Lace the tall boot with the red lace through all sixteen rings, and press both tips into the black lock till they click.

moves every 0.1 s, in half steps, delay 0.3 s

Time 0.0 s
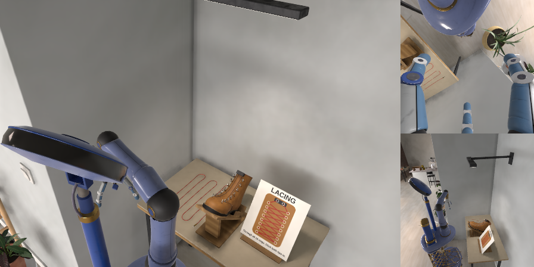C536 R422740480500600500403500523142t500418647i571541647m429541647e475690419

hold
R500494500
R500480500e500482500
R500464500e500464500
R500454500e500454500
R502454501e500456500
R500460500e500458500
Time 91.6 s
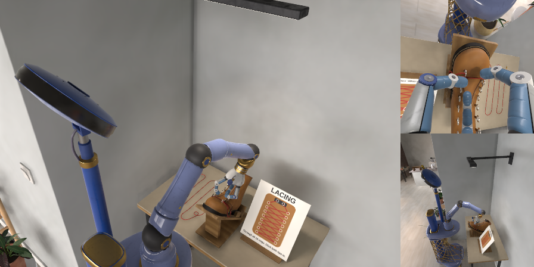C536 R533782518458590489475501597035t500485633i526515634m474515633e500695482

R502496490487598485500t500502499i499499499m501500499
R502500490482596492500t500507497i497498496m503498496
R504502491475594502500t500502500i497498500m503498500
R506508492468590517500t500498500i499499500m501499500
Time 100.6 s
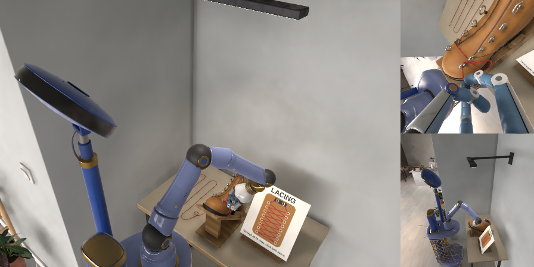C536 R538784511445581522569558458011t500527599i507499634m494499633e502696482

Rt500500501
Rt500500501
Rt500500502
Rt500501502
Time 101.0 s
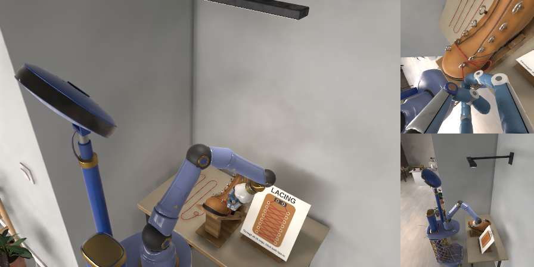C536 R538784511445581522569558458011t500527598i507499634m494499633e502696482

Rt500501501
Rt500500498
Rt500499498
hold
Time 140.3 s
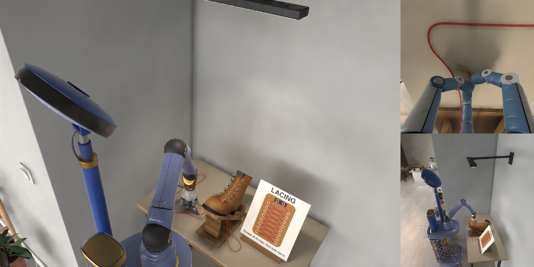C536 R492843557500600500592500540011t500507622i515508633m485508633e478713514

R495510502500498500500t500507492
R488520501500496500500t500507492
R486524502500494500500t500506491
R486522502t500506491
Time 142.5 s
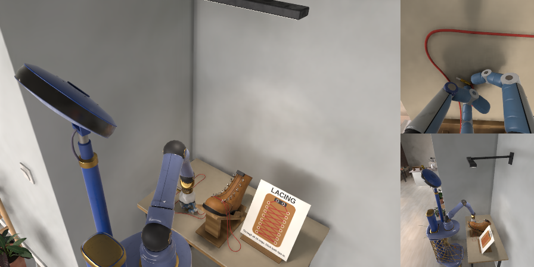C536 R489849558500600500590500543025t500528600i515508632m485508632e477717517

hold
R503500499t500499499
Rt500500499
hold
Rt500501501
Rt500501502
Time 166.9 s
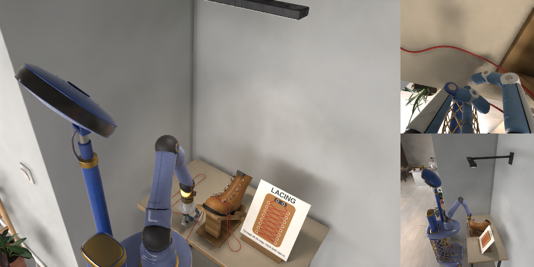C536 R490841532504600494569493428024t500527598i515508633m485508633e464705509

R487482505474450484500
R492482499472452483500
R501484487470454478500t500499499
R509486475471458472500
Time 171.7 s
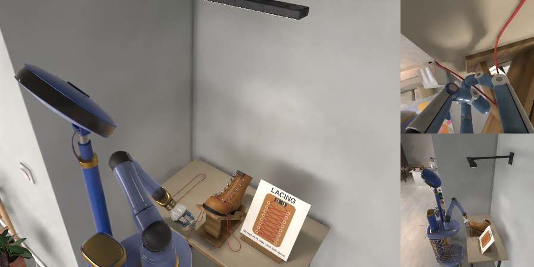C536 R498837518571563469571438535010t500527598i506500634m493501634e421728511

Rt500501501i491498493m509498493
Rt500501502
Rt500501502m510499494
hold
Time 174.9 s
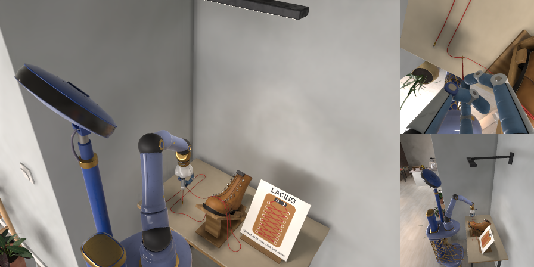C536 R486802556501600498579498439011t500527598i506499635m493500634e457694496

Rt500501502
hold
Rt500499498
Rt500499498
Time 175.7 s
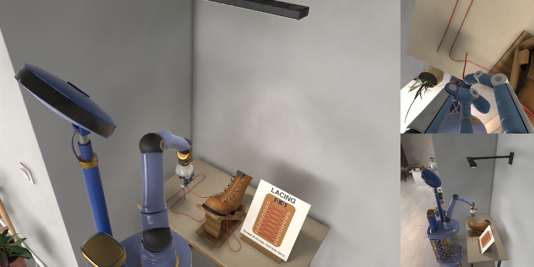C536 R485802557500600500578500438011t500527598i506499635m493500634e458693496

hold
Rt500501502
Rt500501502
Rt500501501
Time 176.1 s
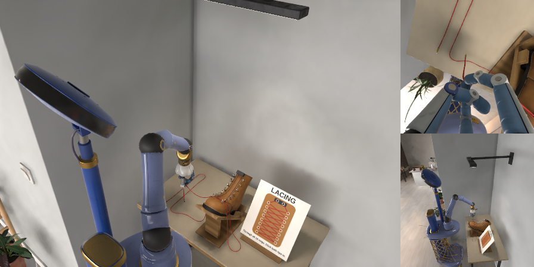C536 R485802557500600500578500438011t500527599i506499635m493500634e458693496

Rt500499498
Rt500499499
Rt500499499
Rt500500499
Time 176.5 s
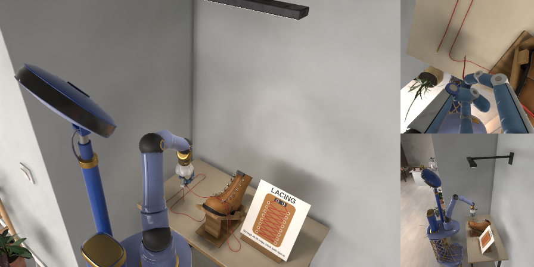C536 R485802557500600500578500438011t500528600i506499635m493500634e458693496

R502502510500504500500t500500499
R509504533500516500500
R517508556500528500500t500500501
R521510575500538500500
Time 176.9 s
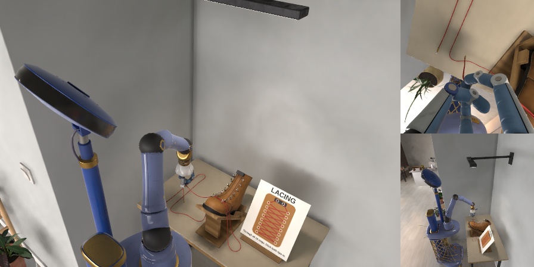C536 R486802559500600500577500436011t500527598i506499635m493500634e458694496

R523510585500542500500t500501502
R525510590501544498500
R525512590503546499500t500500499
R526512588503546499500
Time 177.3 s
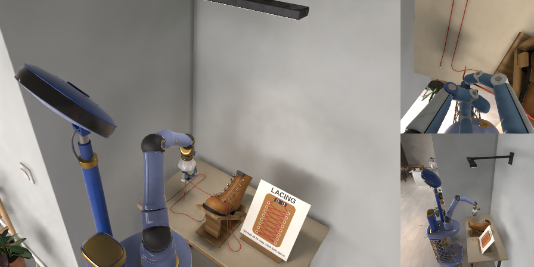C536 R490803572500600499559500419011t500527599i506499635m493500634e458704508

R524514572503542499500
R521522536503530499500
R518528499502516501500
R514528473502506501500
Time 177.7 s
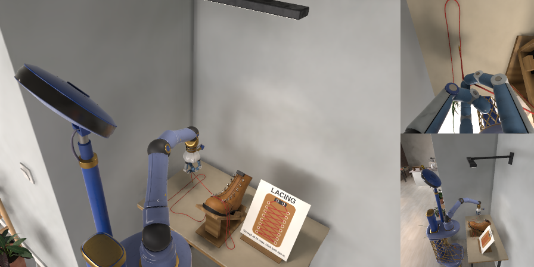C536 R495806590500600499530499405011t500527599i506499635m493500634e462720520

R511526461t500500501
R509520456
R510516454t500500502
R511516452
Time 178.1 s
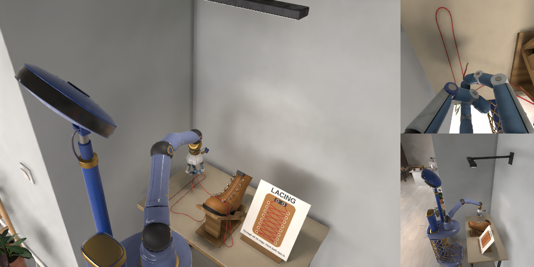C536 R498812587500600500523500403011t500527599i506499634m493500634e463720520

R511516450t500500498
R511514452
R512516455
R511522457
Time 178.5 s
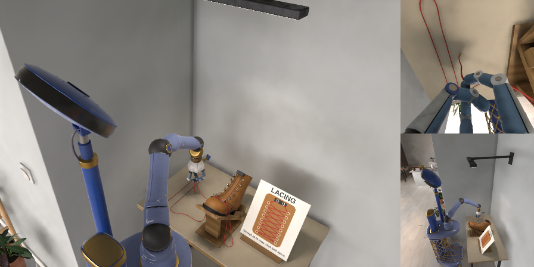C536 R500816577500600500523500403011t500527600i506499634m493500634e462714516

R511528457
R510530458t500500501
R509530460
R507534464t500500502
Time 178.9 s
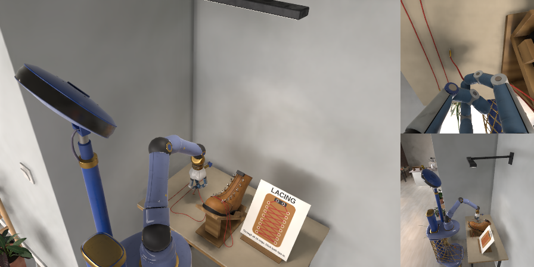C536 R502821567500600500523500403011t500527598i506499634m493500634e463711514

R508536467t500500502
R509540471
R507544475t500500498
R504544477
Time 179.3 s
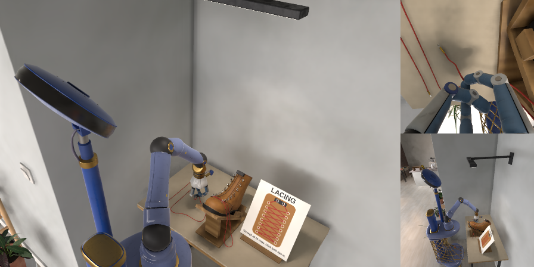C536 R504828560500600500523500403011t500527600i506499634m493500634e465711514

R505546480
R503548484
R503548488
R501544492t500500501
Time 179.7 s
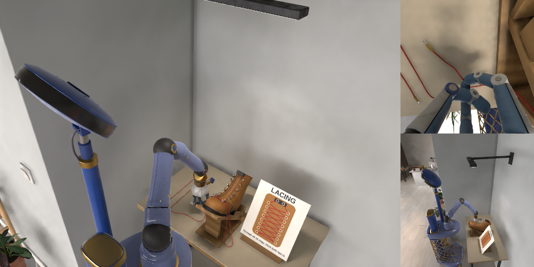C536 R505838555500600500523500403011t500527598i506499634m493500634e468715516

R501532494
R502516496t500500502
Rt500500502
hold
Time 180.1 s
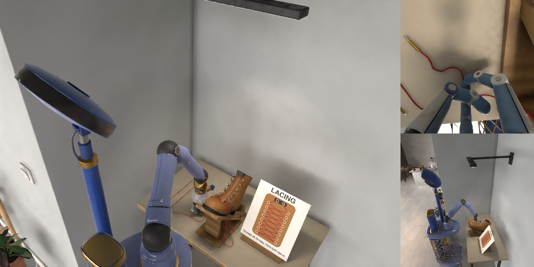C536 R506847553500600500523500403011t500528599i506499634m493500634e471720519

Rt500500498
Rt500499498
Rt500499501i497500499m503500499
Rt500499501
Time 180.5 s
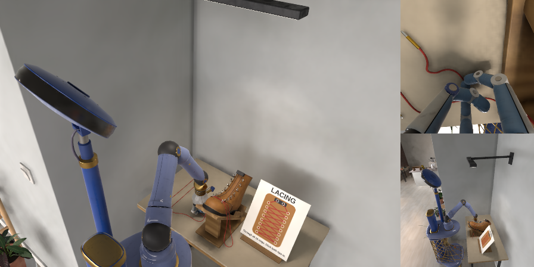C536 R506848553500600500523500403011t500527599i506499634m493500634e471720519

hold
Ri497500499
Rt500500499m503500499
hold
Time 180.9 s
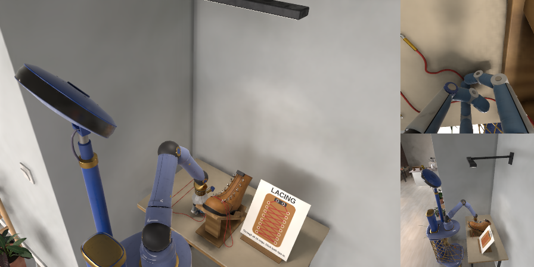C536 R506848553500600500523500403011t500526600i507499635m493500635e471720519

hold
Rt500501499i498501500m502501500
Rt500499500i501503502m499503502
hold
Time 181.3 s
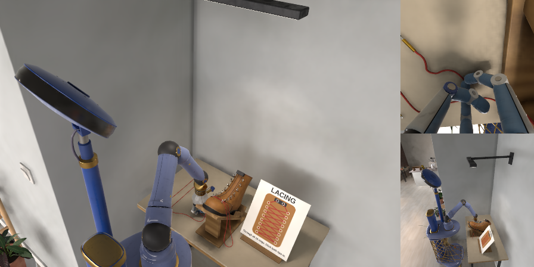C536 R506847553500600500523500403011t500526599i507499635m493500636e471720519

Ri501503501m499503501
Rt500500499i501503501m499503501
Ri501503501m499502501
Rm498502501
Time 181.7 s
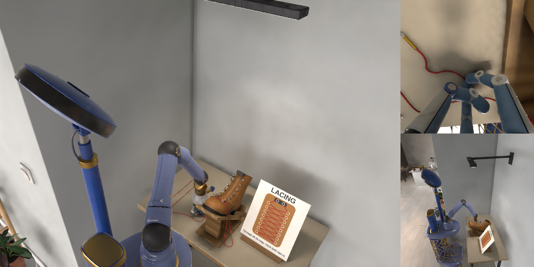C536 R506847553500600500523500403012t500526599i508502637m492503637e471720519

Rt500501499i502502501m498501501
Rt500501500
Rt500501501m498501501
Ri502502501
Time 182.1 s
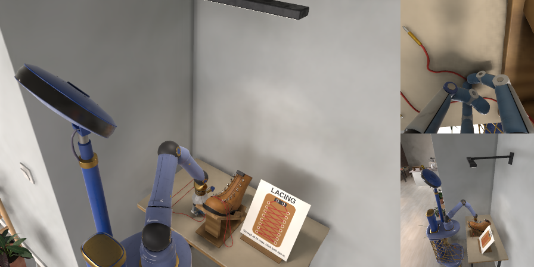C536 R506847553500600500523500403015t500526597i509505638m491505638e471720519

Rm498501501
Rt500499500
Rt500499501i502502501m498501501
Ri501501500m499501500
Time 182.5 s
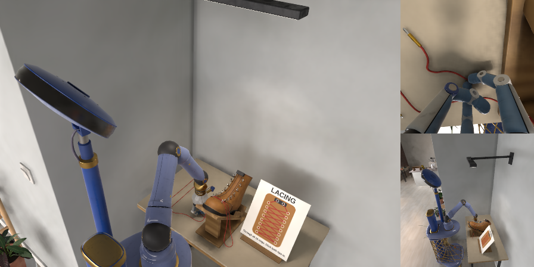C536 R506847553500600500523500403017t500527598i510506638m490506638e471720519

Rt500499500
Ri501500500
Rt500500499
Rt500501499
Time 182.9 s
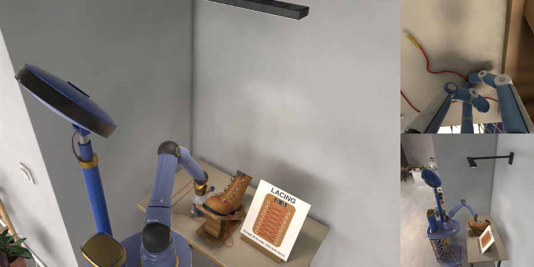C536 R506847553500600500523500403017t500526599i510506638m490506638e471720519

hold
Rt500501500i501500500m499500500
Rt500501501
hold
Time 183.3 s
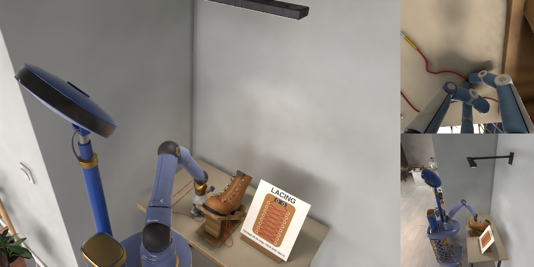C536 R506847553500600500523500403018t500526598i510506638m490506638e471720519

Rt500499501
Ri501501500m499501500
hold
hold
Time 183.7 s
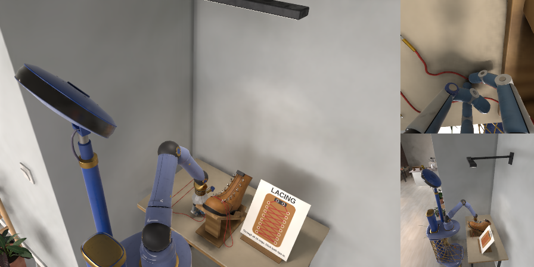C536 R506847553500600500523500403019t500527599i511506638m489506638e471720519

Rt500500499
Ri501501500m499501500
R500496500t500501499
R500484500
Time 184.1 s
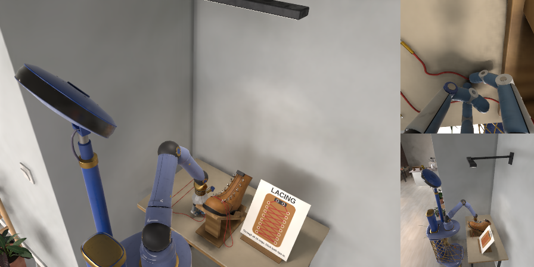C536 R506847553500600500523500403019t500526599i512507638m488507638e471720519

R500472500i502501501m498501501
R500466500t500501501i502501501m498501501
R500466500i502501501m498501501
R500468500t500499500i502501501m498501501
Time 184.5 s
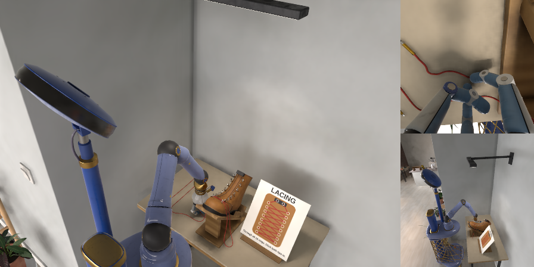C536 R506844553500600500523500403021t500527598i513508638m487507638e470718518

R498476499t500499501i502501501m498501501
R500486500i502501501m498501501
Rt500499500i502501501m498501501
Ri502501501m498501501
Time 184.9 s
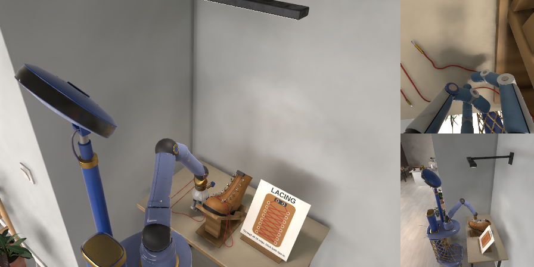C536 R506838553500600500523500403025t500527599i515509639m485509639e469714516

Rt500500499i502501501m498501501
Rt500501498i502501501m498501501
Rt500499502i498499499m502499499
R494502508500506500500t500475528i491495492m509495492
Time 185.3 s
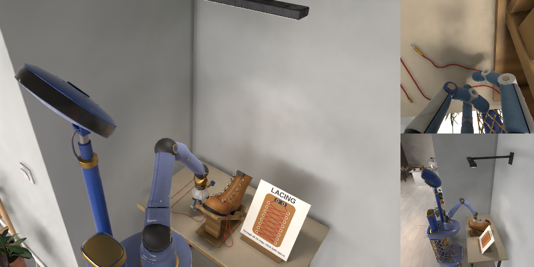C536 R506837553500600500523500403028t500526599i517510640m483510640e469713516

R487506525500512500500t500463531i496498492m504498492
R480508539500518500500t500464526i500500494m500500494
R477510547501522498500t500476512
R476510548501524498500t500488506
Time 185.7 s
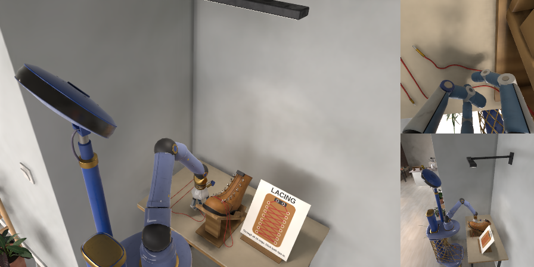C536 R505838555500600500519500402007t500508621i511507635m489507635e467715517

R475510550500526500500
R474510552502526501500t500498501
R474512552503526499500
R478510545503522499500
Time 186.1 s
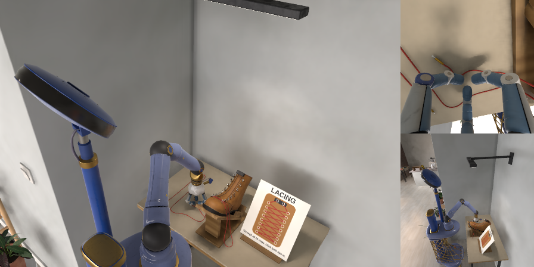C536 R500840565500600499501499400018t500484633i515509633m485509633e462722521

R482508536500518500500
R490504522500512500500
hold
R499500502
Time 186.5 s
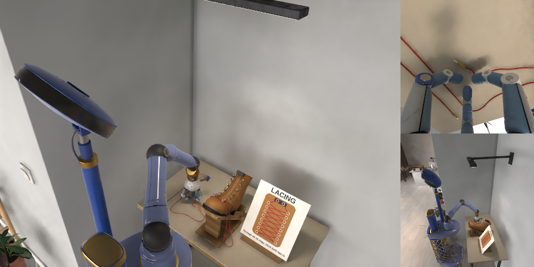C536 R495842575500600499485499401018t500483633i515509633m485509633e458729524

hold
hold
Rt500504503
Rt500504504
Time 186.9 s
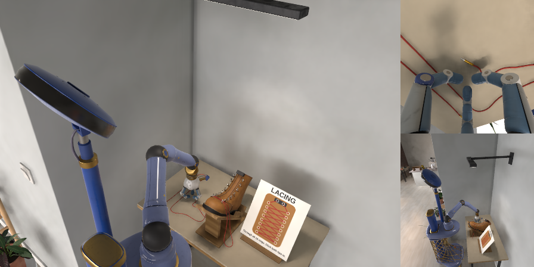C536 R494843576500600500482500402018t500483633i515509633m485509633e457730524

Rt500509497
Rt500510495
Rt500510495
Rt500510494
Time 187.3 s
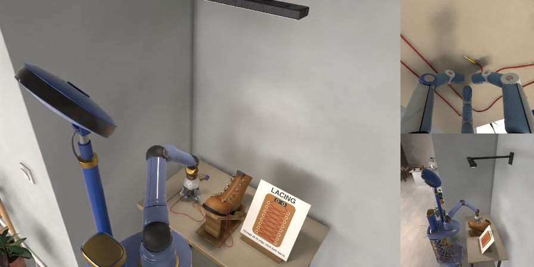C536 R494843576500600500483500402015t500488636i515509633m485509633e457730524

Rt500509494
Rt500509494
Rt500509493
Rt500509493
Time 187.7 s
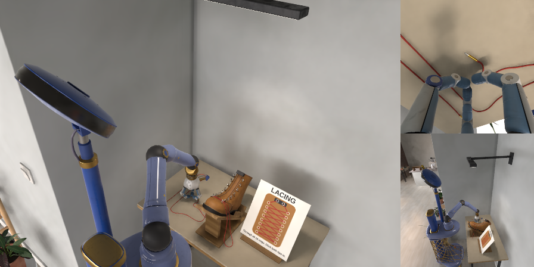C536 R494843576500600500483500402007t500500628i515509633m485509633e457730524

Rt500508493
Rt500508492
Rt500508492
Rt500507492
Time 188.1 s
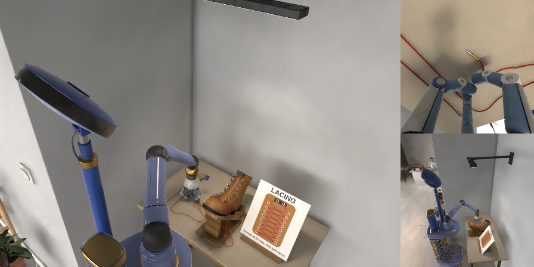C536 R494843576500600500483500402015t500512619i515509633m485509633e457730524

Rt500507491
Rt500506491
R503502499t500506491
R513506499500504500500t500505492
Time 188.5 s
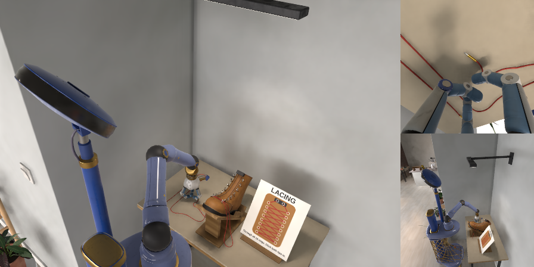C536 R494843576500600500483500402021t500521608i515509633m485509633e457730524

R522510501500508500500
R526512501500508500500
R524512500500508500500
R524514500500508500500t500500501
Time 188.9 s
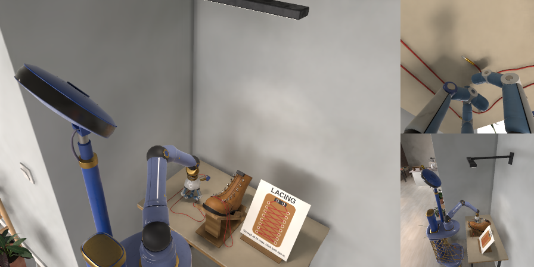C536 R497844576500600500480500402025t500527600i515509633m485509633e459731525

R526512501502508501500t500501502
R524512500502508501500t500500501
R518510499500508500500t500500498
Rt500499499
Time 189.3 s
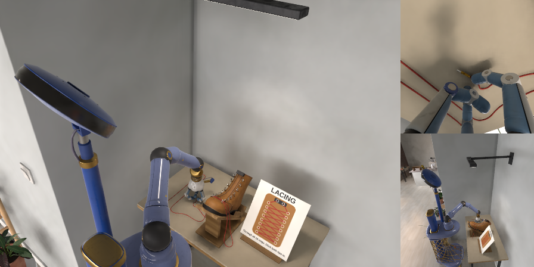C536 R502847577500600500474500403025t500527600i515509633m485509633e463734526

Rt500499499
Rt500499499
Rt500500499
hold
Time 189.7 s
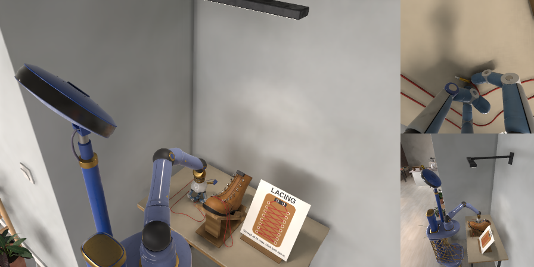C536 R504848576500600500471500404025t500527599i515509633m485509633e464736527

R500500500t500501501
R500502500
Rt500501502
R500502500t500500501
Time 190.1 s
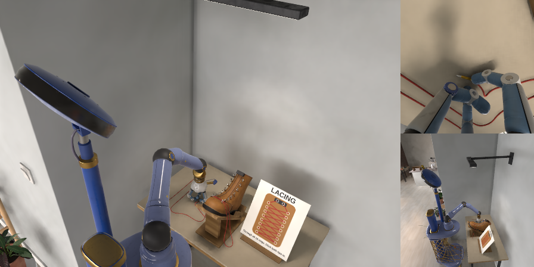C536 R504848576500600500471500404025t500527598i515509633m485509633e464736527

R500504500t500499499
Rt500499499
R501504498t500499499
R501504498t500500499
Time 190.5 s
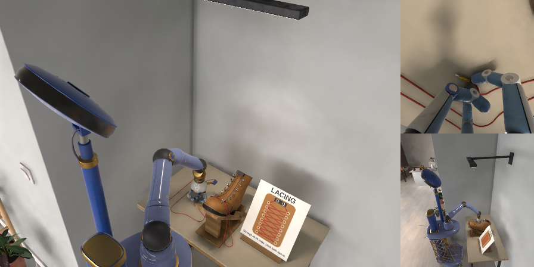C536 R504849577500600500471500404025t500528599i515509633m485509633e464736527

R500500500
hold
Rt500500501
hold
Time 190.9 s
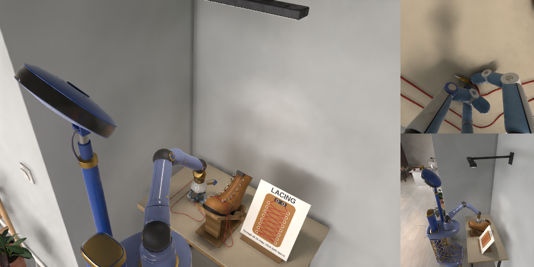C536 R504849577500600500471500404025t500527598i515509632m485509632e464736527

Rt500501502
hold
Rt500500498
Rt500499499
